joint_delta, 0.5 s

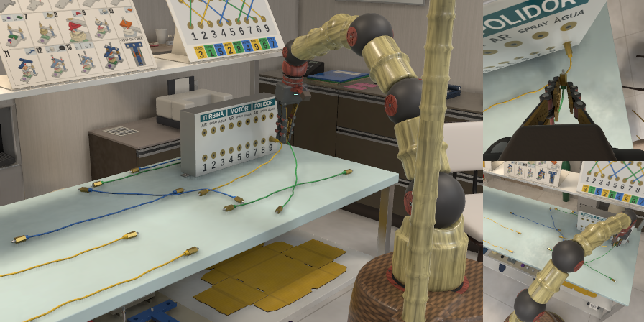R joints 28 30 14 65 3 62 -12, 700 -345 912, 16 -4 -99, -30 -95 -1, 13. Torso joints 26. Base. Camera -499 1280 1467, 62 -73 -30, -76 -65 0

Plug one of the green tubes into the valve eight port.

R495566487438532511339487 B500500500
